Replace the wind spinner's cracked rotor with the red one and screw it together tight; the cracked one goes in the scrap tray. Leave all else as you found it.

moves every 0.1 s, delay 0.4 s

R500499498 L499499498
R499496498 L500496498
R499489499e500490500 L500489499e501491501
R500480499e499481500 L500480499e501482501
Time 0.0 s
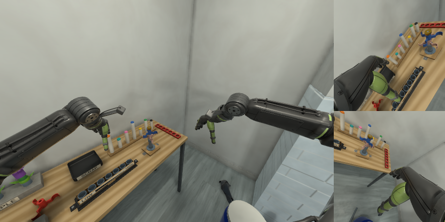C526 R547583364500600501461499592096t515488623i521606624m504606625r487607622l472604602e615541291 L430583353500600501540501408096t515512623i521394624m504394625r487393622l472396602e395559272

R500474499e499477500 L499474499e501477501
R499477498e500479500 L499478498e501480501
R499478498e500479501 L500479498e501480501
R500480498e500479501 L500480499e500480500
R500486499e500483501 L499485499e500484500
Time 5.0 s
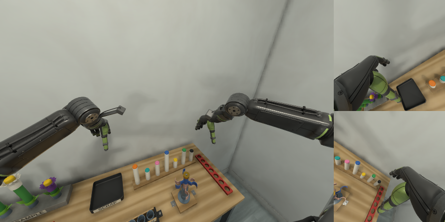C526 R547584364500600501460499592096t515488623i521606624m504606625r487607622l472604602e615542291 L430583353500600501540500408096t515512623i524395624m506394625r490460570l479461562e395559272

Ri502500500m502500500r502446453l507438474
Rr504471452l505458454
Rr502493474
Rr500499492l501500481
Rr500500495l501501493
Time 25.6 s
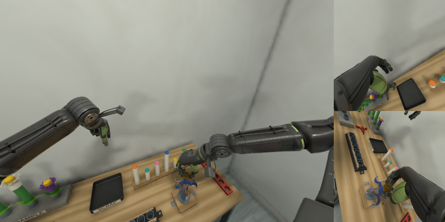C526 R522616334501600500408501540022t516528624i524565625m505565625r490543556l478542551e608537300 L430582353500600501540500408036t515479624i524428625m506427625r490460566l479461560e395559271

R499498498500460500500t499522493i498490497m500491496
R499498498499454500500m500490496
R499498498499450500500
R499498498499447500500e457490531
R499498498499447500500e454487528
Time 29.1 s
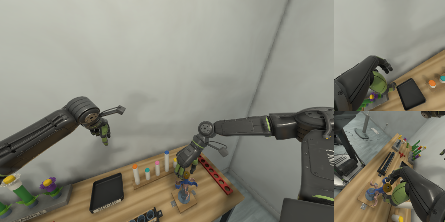C526 R522616334501600500406501465037t515521624i524573626m506573625r490540566l478539559e599539310 L430582353500600501540500408036t515479624i524428625m506427625r490460566l479461560e395559271

R500499499500526500500t500505500i500494500m500495500
R501498498500519500500
R500498496500514500500t500505500i500494500m500495500e480474500
R499499496499512500500t500504500i500494500m500495500e507506499
R500499498500512500500t500504500i500499500m500495500e520525499
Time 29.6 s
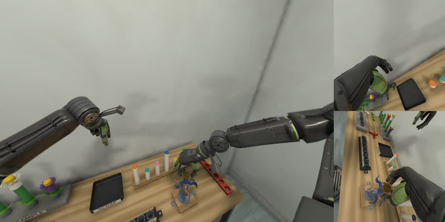C526 R521616335500600500404500530036t515521624i524572626m506573625r490540566l478539559e603530302 L430582353500600501540500408036t515479624i524428625m506427625r490460566l479461560e395559271

R500499500500512500500t500503499i499497499m500498499
R500500499500513499500t501511497i499493498m500495497r500500498l501500499
R500500499500513499500t502518495i498489497m500491496r500500497l501500497
R499499499501513500500t502520494i498488496m500489496r500500497
R500499499501518500500t502520494i498488496r500500497l501500497
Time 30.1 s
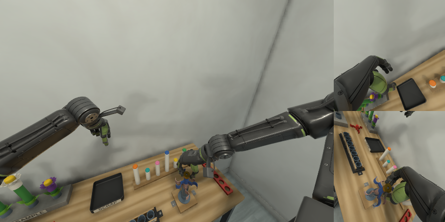C526 R522615334500600500415500553025t515526625i524566626m506567626r490540566l478539559e600522301 L430583353500600501540501408036t515479624i524428625m506427625r490460566l479461560e396559272

R500499499500521499500r500500497
R500499499500515500500r500500497l500500498
R500499499i498489497r500500497l500500498
hold
Rr500501497l500501498
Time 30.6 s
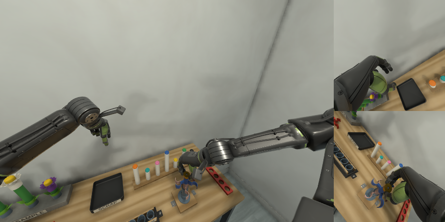C526 R522616334500600500434500575022t515528624i524564625m506566625r490540562l479539556e606533301 L430583353500600501540500408036t515479624i524428625m506427625r490460566l479461560e396559272

R500499499500498499500
R500499499500489499500
R501499499500480500500r499501499l500501499
R501498499500480501500
R501499499500484500500
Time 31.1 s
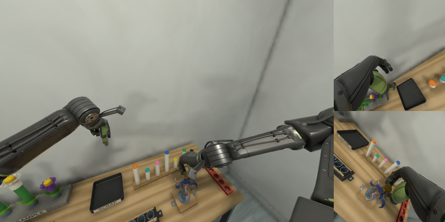C526 R522616334500600500440500580022t515528624i524564625m506566625r491540558l479540553e605535303 L430583353500600501540501408036t515479624i524428625m506427625r490460566l479461560e396559272

R500499499500485500500r500502499l500501499
R501499499500486500500
R501499499500486500500
R501498499500486500500e477472503
R501498501501487500500
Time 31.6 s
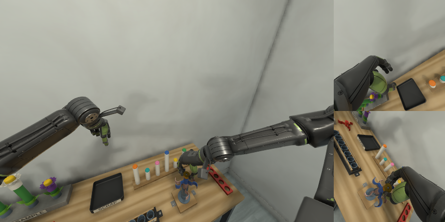C526 R522616334501600500420500560022t516528624i524565626m506565625r490541557l478541552e605530301 L430583353500600501540500408036t515479624i524428625m506427625r490460566l479461560e396559272

R500499501501484500500
R500499500500476500500
R500499500500470501500t498520493
R500499500500467501500
R500499500500462500500
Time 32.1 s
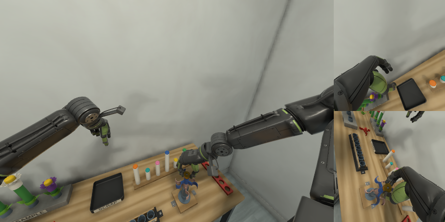C526 R522616334501600500407501537022t517528624i524565626m506565625r490543556l478542551e598519301 L430583353500600501540500408036t515479624i524428625m506427625r490460566l479461560e396559272

R500499500499456500500
R500499500499451501500
R499499500499447501500
R499499500500447501500e458494530
R499499500500446501500
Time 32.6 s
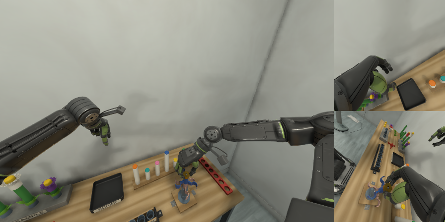C526 R522616334501600500402502478022t517529624i524565626m506566625r490543556l478542551e605540305 L430583353500600501540501408036t515479624i524428625m506427625r490460566l479461560e396559272

R499499499499446500500
R499499499499447500500t499518494m500488496
R499499500499447500500
R499499499500447500500
R499499499500448500500
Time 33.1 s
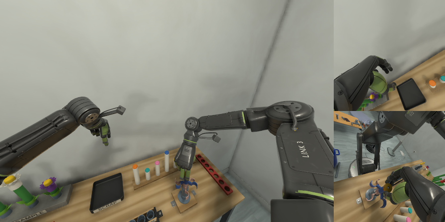C526 R523616334500600501462501408022t516529624i524565626m506566625r490543556l478542551e587539320 L430583353500600501540501408036t515479624i524428625m506427625r490460566l479461560e396559272

R500499499500448500500
R500499499499448500500
R500499499499449500500t501517495i499491497m499490496
R500499499500457500500t501507499i500496499m500496499
R500499499500468500500t501500500i500501500m500501500
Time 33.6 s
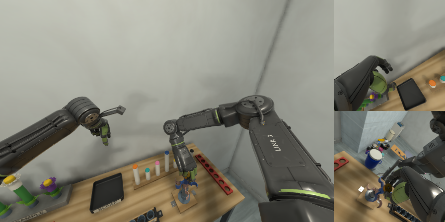C526 R522615334500600500555500417022t514529624i524564626m507566625r490543556l478542551e567537327 L430583353500600501540500408036t515479624i524428625m506427625r490460566l479461560e396559271

R500499499500490500500t500498500i499504500m501503500
R500499499500513500500t500496500i499506500m500505500
R500499499500533500500t500494500i500509500m500507500r500499504l500498503
R500499499501545500500i500506500m500504500l500499503
R500499499501551500500t501498500r500497504l501498505
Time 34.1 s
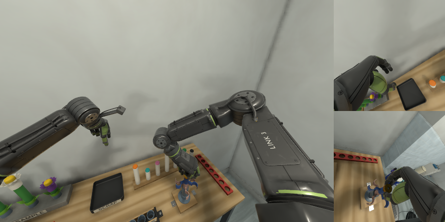C526 R522615334500600500597500477025t515526624i524565626m506567626r490543556l478542551e560533328 L430582353500600501540501408036t515479624i524428625m506427625r490460566l479461560e396559272

R500499498501553500500r500499505l500499503
R500499498500552500500r500499505l500500503
R500499498500552500500r500500504l500500503
R500499499501552500500l501500502
R500499499501552500500r500500501
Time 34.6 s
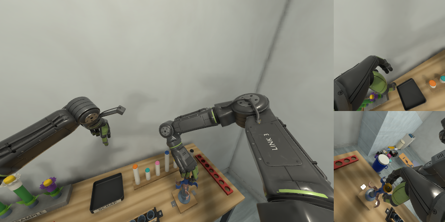C526 R522615334500600501558500419037t515521624i524573625m507573625r490541561l478540555e564536328 L430583353500600501540500408036t515479624i524428625m506427625r490460566l479461560e396559271

R500498498501552500500r500500501l500500501
R500498498501552500500
R500498498501552500500l500499501
R500499498500552500500
R500499498500550500500
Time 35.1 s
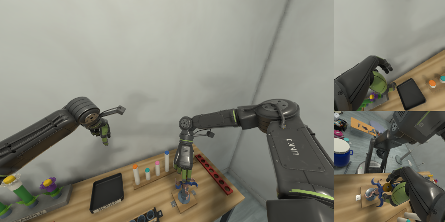C526 R522616334500600500466501406037t515521624i524573625m507573625r490540565l479540558e581538322 L430583353500600501540500408036t515479624i524428625m506427625r490460566l479461560e396559271

R499498499501549500500
R499498499501544500500e517491478
R499498498501536500500
R499498499500531500500
R500498499500528500500t500504500i500495500m500495500e476450497
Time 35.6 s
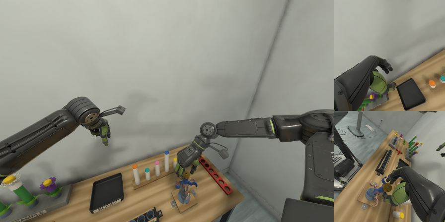C526 R522616334501600500404501474037t515521624i524573625m507573625r490540566l478539559e601540309 L430582353500600501540500408036t515479624i524428625m506427625r490460566l479461560e395559271

R500499499500522500500e464444501
R500498498500515499500t500504500i500495500m500495500e470460501
R500499497500512500500t500503500i500495500m500494500e486484501
R500500497500511500500t500503500i500494500m500495500
R500500498500511500500t500503501i500499500m500499500
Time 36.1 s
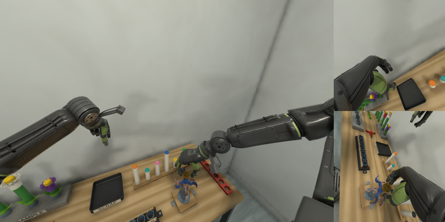C526 R522615335500600500406500534033t515523624i524571626m507570626r490540566l478539559e602526301 L430582353500600501540500408036t515479624i524428625m506427625r490460566l479461560e395559271

R501500499500511500500t500499500i500498499m500498499
R501499498500511500500t501508498i499495499m500494498r500500499l501500499
R500499499500511499500t501515495i498490497m499490496r500500497l501500497
R499500499500511499500t502520494i498487496m499487495
R500500499500516500500r500500497l501500497
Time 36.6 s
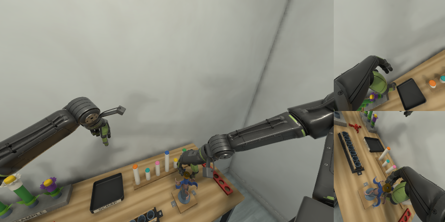C526 R522616334500600500415500553025t515526625i524567626m507566626r490540566l478539559e600522301 L430583353500600501540501408036t515479624i524428625m506427625r490460566l479461560e396559271

R500499498500521500500t502516496i499491498m500491497r500500497l501501498
R500499499501517500500t501514496m500492497r500500497l500500498
R500499499501508500500t501516496m500491497r500500497l500500498
Rt501514496m500492497r500500497l500500498
Rt501515496l500501498
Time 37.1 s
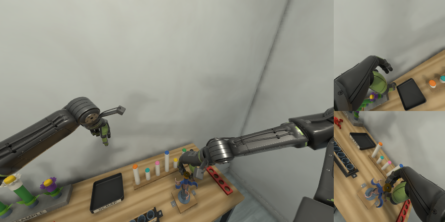C526 R522616334500600500432500573021t515528624i524565625m506565625r490540563l479539556e605532301 L430583353500600501540500408036t515479624i524428625m506427625r490460566l479461560e396559272

Rt501514496i498492498r500501498l500501498
R500499498499493499500
R500499498499482499500r499501498l500501499
R500499499500479500500t501516495i498490497m499490496r499501499
R500499498500483501500t501519494i498489496l500501499
R500499498500486500500t501520494i498488496m499489496r500502499
